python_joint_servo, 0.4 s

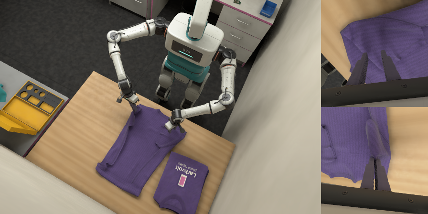R joints 91 42 -105 90 -79 59 -124, 524 -155 899, 8 31 -95, -21 -92 -32, 4. L joints 94 24 -116 82 -83 66 -59, 513 134 854, 0 0 -100, 91 -42 0, 34. Torso joints 396. Base. Camera 1095 210 2456, -39 -13 -91, -47 88 8
right.servo_j([1.580, 0.740, -1.828, 1.565, -1.377, 1.037, -2.162])
right.gripper.move(0.004)
left.servo_j([1.637, 0.416, -2.025, 1.427, -1.442, 1.159, -1.033])
left.gripper.move(0.034)
torso.move(0.396)
base.move(0.000, 0.000, 0.000)

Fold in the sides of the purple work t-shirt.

right.servo_j([1.554, 0.828, -1.796, 1.561, -1.326, 1.030, -2.275])
right.gripper.move(0.005)
left.servo_j([1.632, 0.354, -2.021, 1.404, -1.435, 1.161, -0.730])
